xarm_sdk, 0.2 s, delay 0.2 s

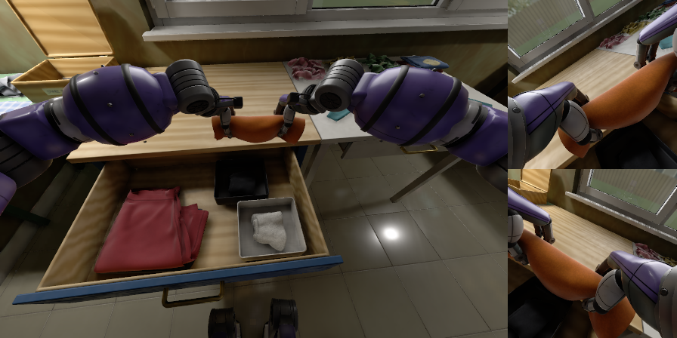R 605 -76 878, 1 25 -97, 98 20 7, 24, tips 15 22 125, 21 61 126, 4 61 126, -13 56 122. L 600 72 876, 6 -11 -99, -100 5 -7, 23, tips 15 -23 124, 21 -62 125, 4 -60 125, -13 -57 122. Base. Head 0 53. Camera 184 0 1216, 61 0 -80, 0 -100 0
right.set_servo_cartesian([604.7, -76.3, 877.6, 176.0, -14.1, 102.8])
right.set_gripper_position(212)
right.move_thumb(15.4, 22.2, 124.7)
right.move_index(20.7, 61.5, 125.7)
right.move_middle(4.4, 61.0, 125.7)
right.move_ring(-12.9, 56.0, 121.9)
left.set_servo_cartesian([600.1, 72.3, 876.1, -176.2, -6.2, -93.4])
left.set_gripper_position(206)
left.move_thumb(15.4, -23.2, 124.2)
left.move_index(21.4, -62.4, 125.4)
left.move_middle(4.3, -60.5, 125.4)
left.move_ring(-13.0, -56.5, 121.6)
base.move(0.0, 0.0, 0.0)
head.move(0.0, 52.7)

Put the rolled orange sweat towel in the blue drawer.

right.set_servo_cartesian([604.6, -76.1, 877.8, 176.0, -14.0, 102.8])
right.set_gripper_position(83)
right.move_thumb(15.3, 26.0, 124.1)
right.move_index(20.5, 59.2, 125.0)
right.move_middle(4.4, 60.5, 124.6)
right.move_ring(-12.6, 54.4, 121.4)
left.set_servo_cartesian([599.9, 72.7, 876.3, -176.1, -6.2, -93.4])
left.set_gripper_position(174)
left.move_thumb(14.6, -25.7, 123.8)
left.move_index(21.4, -61.9, 125.5)
left.move_middle(4.3, -60.1, 125.1)
left.move_ring(-12.8, -55.3, 121.1)
base.move(-14.7, 59.9, 1.1)
